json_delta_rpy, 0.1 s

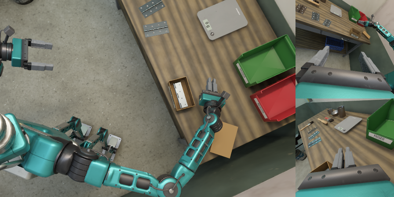R 536 -571 131, 87 19 -46, 16 -98 -10, 10. L 366 65 271, 35 -79 -50, -78 -54 32, 94. Camera 228 -395 1106, 14 6 -99, 36 -93 0

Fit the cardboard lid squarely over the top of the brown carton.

{"right": {"position": {"x": 3.7, "y": -8.4, "z": 1.5}, "rotation": {"roll": 1.6, "pitch": -2.2, "yaw": -2.9}}}
